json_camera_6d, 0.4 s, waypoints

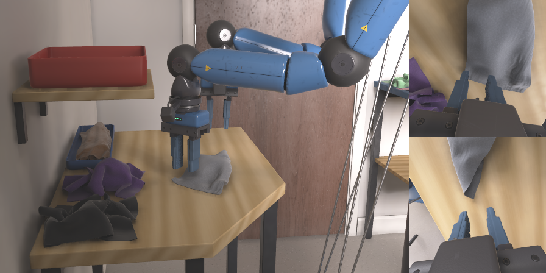R 33 -34 1325, -3 98 19, -100 -3 -1, 31. L -42 61 1133, 0 96 27, 85 14 -51, 30. Base. Camera 402, 0 -96 -27
{"right": {"position": [0.033, -0.034, 1.325], "rotation": [0.004, 0.194, -0.981, -0.999, -0.033, -0.011], "gripper": 0.031}, "left": {"position": [-0.042, 0.061, 1.133], "rotation": [0.527, -0.225, 0.820, 0.850, 0.144, -0.506], "gripper": 0.030}, "base": [0.000, 0.000, 0.000]}

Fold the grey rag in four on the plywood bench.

{"right": {"position": [0.032, -0.031, 1.321], "rotation": [0.249, 0.192, -0.949, -0.968, 0.038, -0.247], "gripper": 0.031}, "left": {"position": [-0.043, 0.087, 1.140], "rotation": [0.536, -0.227, 0.813, 0.844, 0.143, -0.517], "gripper": 0.030}, "base": [0.000, 0.000, 0.000]}
